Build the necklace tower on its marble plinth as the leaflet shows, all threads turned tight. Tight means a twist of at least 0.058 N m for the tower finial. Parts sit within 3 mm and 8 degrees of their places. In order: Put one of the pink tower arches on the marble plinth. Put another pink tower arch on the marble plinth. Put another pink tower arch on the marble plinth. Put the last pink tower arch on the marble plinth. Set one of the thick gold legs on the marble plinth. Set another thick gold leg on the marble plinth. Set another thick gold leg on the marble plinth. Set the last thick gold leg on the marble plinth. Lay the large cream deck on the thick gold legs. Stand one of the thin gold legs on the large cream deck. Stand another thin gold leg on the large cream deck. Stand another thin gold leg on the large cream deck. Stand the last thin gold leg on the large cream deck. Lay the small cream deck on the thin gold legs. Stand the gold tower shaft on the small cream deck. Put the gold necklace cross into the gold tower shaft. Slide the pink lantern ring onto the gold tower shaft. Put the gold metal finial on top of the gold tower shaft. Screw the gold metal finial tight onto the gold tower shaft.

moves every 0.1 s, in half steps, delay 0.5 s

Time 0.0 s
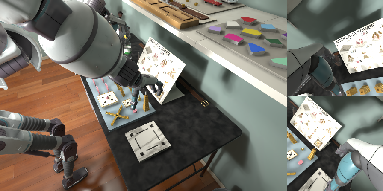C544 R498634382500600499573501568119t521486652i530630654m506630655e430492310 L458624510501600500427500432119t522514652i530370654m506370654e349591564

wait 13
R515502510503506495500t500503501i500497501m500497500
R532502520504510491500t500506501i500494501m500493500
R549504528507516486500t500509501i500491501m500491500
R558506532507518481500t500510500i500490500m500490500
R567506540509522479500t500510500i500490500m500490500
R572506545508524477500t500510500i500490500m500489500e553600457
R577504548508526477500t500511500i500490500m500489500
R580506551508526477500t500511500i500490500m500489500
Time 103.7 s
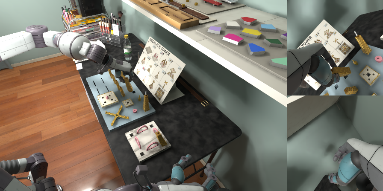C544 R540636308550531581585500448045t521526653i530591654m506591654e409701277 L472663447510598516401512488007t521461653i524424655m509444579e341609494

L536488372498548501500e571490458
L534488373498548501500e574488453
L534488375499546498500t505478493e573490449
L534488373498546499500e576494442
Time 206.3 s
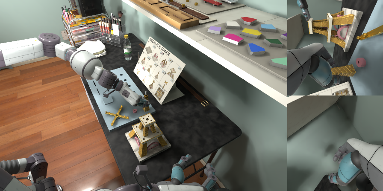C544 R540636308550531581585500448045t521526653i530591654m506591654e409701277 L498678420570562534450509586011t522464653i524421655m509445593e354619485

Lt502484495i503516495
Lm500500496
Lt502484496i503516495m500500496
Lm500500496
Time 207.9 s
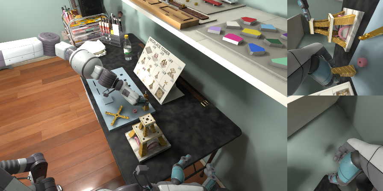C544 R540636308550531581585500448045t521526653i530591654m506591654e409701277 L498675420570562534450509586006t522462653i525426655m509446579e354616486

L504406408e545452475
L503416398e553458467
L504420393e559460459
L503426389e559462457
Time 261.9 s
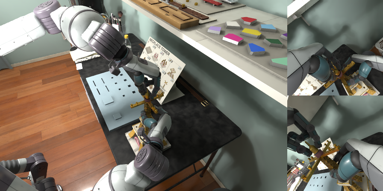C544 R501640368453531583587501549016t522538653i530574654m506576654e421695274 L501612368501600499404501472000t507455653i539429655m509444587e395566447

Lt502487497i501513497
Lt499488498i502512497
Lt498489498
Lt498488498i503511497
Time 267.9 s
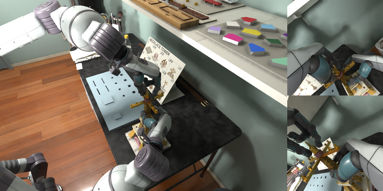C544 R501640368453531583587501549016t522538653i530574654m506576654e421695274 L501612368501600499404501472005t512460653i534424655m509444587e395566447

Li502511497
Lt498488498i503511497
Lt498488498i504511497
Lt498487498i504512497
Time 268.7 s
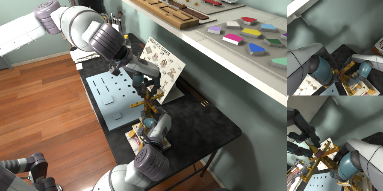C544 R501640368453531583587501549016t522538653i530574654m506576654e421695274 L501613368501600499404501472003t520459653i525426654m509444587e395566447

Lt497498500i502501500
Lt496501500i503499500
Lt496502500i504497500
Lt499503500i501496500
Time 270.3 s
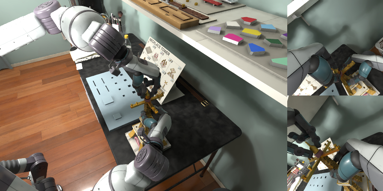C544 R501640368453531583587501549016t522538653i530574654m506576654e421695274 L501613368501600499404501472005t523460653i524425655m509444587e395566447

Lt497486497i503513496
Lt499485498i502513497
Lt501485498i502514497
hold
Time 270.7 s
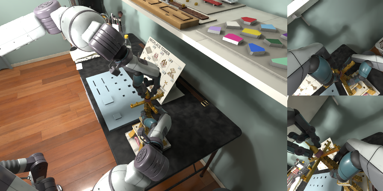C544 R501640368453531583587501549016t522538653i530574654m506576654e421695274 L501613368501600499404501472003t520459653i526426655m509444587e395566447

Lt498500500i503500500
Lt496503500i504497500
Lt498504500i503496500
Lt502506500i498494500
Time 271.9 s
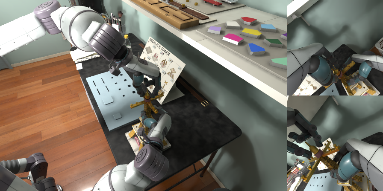C544 R501640368453531583587501549016t522538653i530574654m506576654e421695274 L501613368501600499404501472008t516462653i530422655m509444587e395566447

Lt498488498i503511497
Lt498487497i504511496
Lt498486497i505512496
Lt498486497i504512496
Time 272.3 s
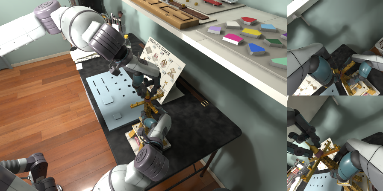C544 R501640368453531583587501549016t522538653i530574654m506576654e421695274 L501613368501600499404501472004t522459653i524426654m509444587e395566447

Lt499485497i503513496
Lt500486498i501513497
Lt502486498i501513497
Lt497498500i503502500
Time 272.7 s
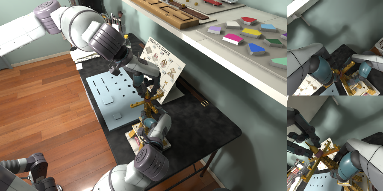C544 R501640368453531583587501549016t522538653i530574654m506576654e421695274 L501613368501600499404501472003t519459653i526427655m509444587e395566447

Lt495501500i504499500
Lt496502500i504497500
Lt500504500i500495500
Lt507507500i494493500
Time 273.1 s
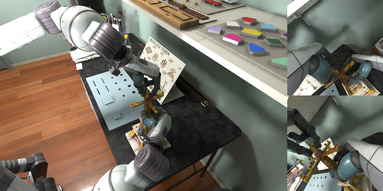C544 R501640368453531583587501549016t522538653i530574654m506576654e421695274 L501613368501600499404501472000t511455653i534430655m509444587e395566447

Lt512508500i488493500
Lt514506500i488495500
Lt509500499i492500499
Lt505493498i497507498
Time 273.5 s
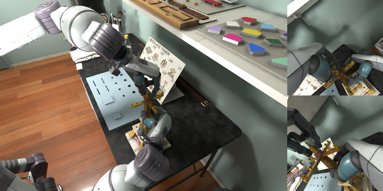C544 R501640368453531583587501549016t522538653i530574654m506576654e421695274 L501613368501600499404501472000t506455653i539429655m509444587e395566447

Lt502488497i500512497
Lt499487497i501513497
Li502512498
Lt498488497i503512497
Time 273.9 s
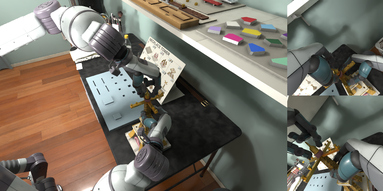C544 R501640368453531583587501549016t522538653i530574654m506576654e421695274 L501613368501600499404501472009t518463654i528422655m509444587e395566447

Lt498487497i504512496
Lt498486497i504512496
Lt499486498i504512497
Lt500485498i504512497
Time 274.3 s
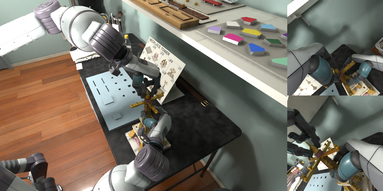C544 R501640368453531583587501549016t522538653i530574654m506576654e421695274 L501613368501600499404501472004t521460653i524426654m509444587e395566447

Lt501485498i503513497
hold
Lt498498500i503502500
Lt497500500i503499500
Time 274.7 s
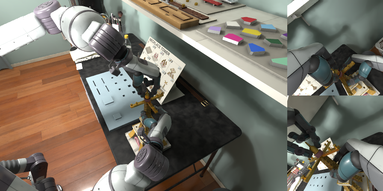C544 R501640368453531583587501549016t522538653i530574654m506576654e421695274 L501613368501600499404501472002t515458653i528428654m509444587e395566447

Lt496502500i505498500
Lt498503500i502497500
Lt504506500i497494500
Lt510508500i490492500
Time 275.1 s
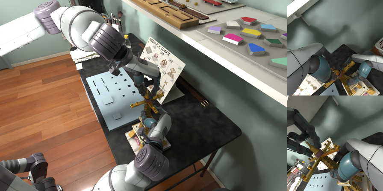C544 R501640368453531583587501549016t522538653i530574654m506576654e421695274 L501613368501600499404501472000t511454653i535431655m509444587e395566447

Lt514507500i487493500
Lt511503499i490498499
Lt506496499i495505499
Lt503489498i499511498
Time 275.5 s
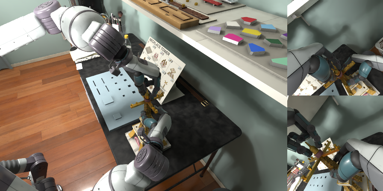C544 R501640368453531583587501549016t522538653i530574654m506576654e421695274 L501613368501600499404501472000t507456653i539428655m509444587e395566447

Lt502487498i501513498
Lt499488498i502511497
Lt498489497
Lt497488497i503511496
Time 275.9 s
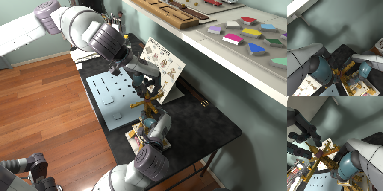C544 R501640368453531583587501549016t522538653i530574654m506576654e421695274 L501613368501600499404501472010t521463653i526421655m509444587e395566447

Lt497487497i504512496
Lt498487497i505512496
Lt498486497i504513496
Lt499486498i502513497
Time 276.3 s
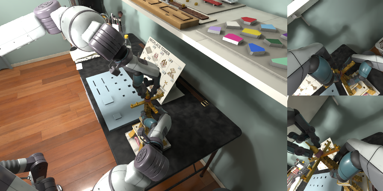C544 R501640368453531583587501549016t522538653i530574654m506576654e421695274 L501613368501600499404501472004t522459653i524426655m509444587e395566447

Lt500486498i501513497
Lt502486498i500513497
Lt497498500i503501500
Lt496502500i504498500
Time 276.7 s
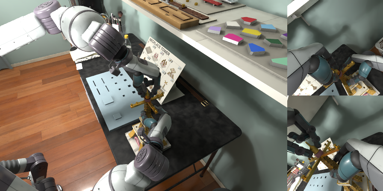C544 R501640368453531583587501549016t522538653i530574654m506576654e421695274 L501613368501600499404501472001t516457653i530427655m509444587e395566447

Li504497500
Rt503525491i499484494m501490495 Lt502505500i500495500
Lt508507500i493493500
Lt513508500i487492500
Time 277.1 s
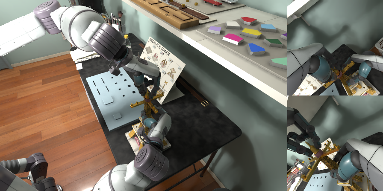C544 R501640368453531583587501549016t522538653i530574654m506576654e421695274 L501612368501600499404501472000t509453653i535432655m509444587e395566447

Lt513506500i488495500
Lt508499499i493501499
Lt504492498i498509498
Lt502487497i501513497
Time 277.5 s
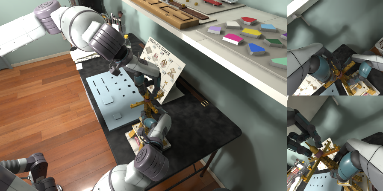C544 R501640368453531583587501549016t522538653i530574654m506576654e421695274 L501613368501600499404501472000t507456653i539428655m509444587e395566447

Lt499488498i502512497
Lt498489498
Lt498489498i503511497
Lt498488497i503512497
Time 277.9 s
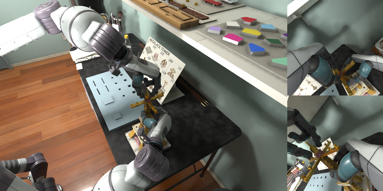C544 R501640368453531583587501549016t522538653i530574654m507575654e421695274 L501613368501600499404501472008t522462653i524423654m509444587e395566447

Lt499487497i504512497
Lt499487497i504513496
L500502500t499486498
Lt500486498i502513496
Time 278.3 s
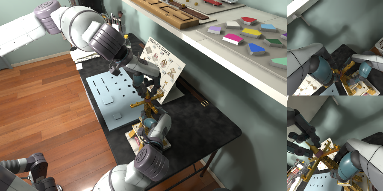C544 R501640368453531583587501549016t522538653i530574654m507575654e421695274 L501613368501600499404501472003t521459653i525426654m509444587e395566447

Lt502486498i501513497
Lt497498500i503502500
Lt496501500i503499500
Lt496502500i504497500
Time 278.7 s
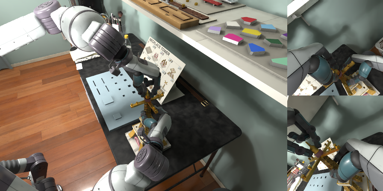C544 R501640368453531583587501549016t522538653i530574654m507575654e421695274 L501613368501600499404501472000t515457653i531428655m509444587e395566447

Lt499504500i501496500
Lt505507500i495494500
Lt511508500i489493500
Lt514507500i488494500
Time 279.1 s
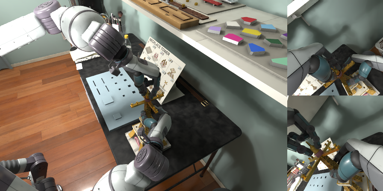C544 R501640368453531583587501549016t522538653i530574654m507575654e421695274 L501613368501600499404501472000t509453653i536431655m509444587e395566447

Lt510502500i491499500
Lt506495499i496506499
Lt503488498i500512498
Lt502487497i501513497
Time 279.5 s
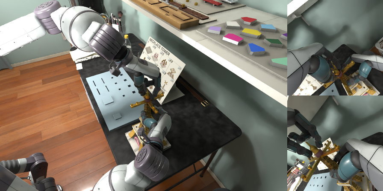C544 R501640368453531583587501549016t522538653i530574654m507575654e421695274 L501613368501600499404501472003t510459653i535425655m509444587e395566447

Lt499488497i502512497
Lt498489497
Lt497488497i504511496
Lt497487497i505512496
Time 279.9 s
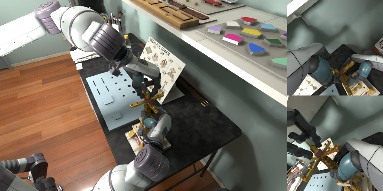C544 R501640368453531583587501549016t522538653i530574654m507575654e421695274 L501613368501600499404501472007t522461653i524423655m509444587e395566447

Lt497486497i505512496
Lt498485498i504513497
Lt499485498i502514497
hold
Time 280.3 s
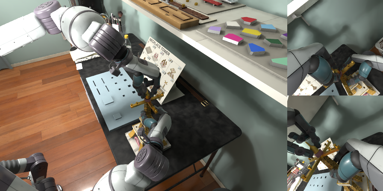C544 R501640368453531583587501549016t522538653i530574654m507575654e421695274 L501613368501600499404501472004t521459653i525426655m509444587e395566447

Lt503487498i499512496
Lt497500500i503500500
Lt496502500i505498500
Rt501525492m500491497 Lt498504500i504496500
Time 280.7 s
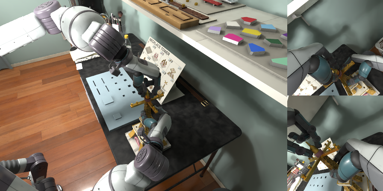C544 R501640368453531583587501549016t522538653i530574654m507575654e421695274 L501613368501600499404501472000t513455653i533428655m509444587e395566447

Lt502506500i498494500
Lt509508500i491492500
Lt513508500i487493500
Lt512504500i489497500
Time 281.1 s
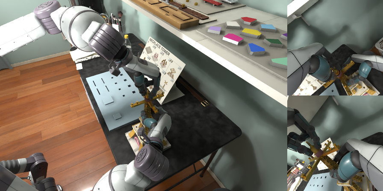C544 R501640368453531583587501549016t523538653i530574654m507575654e421695274 L501613368501600499404501472000t508453653i536431655m509444587e395566447

Lt507498499i494503499
Lt504490498i499510498
Lt502487497i501513497
Lt499488497i502512497
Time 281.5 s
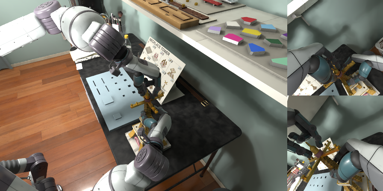C544 R501640368453531583587501549016t522538653i530574654m506576654e421695274 L501613368501600499404501472004t511459653i535425655m509444587e395566447

Lt498489498
Li503511497
Lt498488498i504511497
Lt498487497i505512496
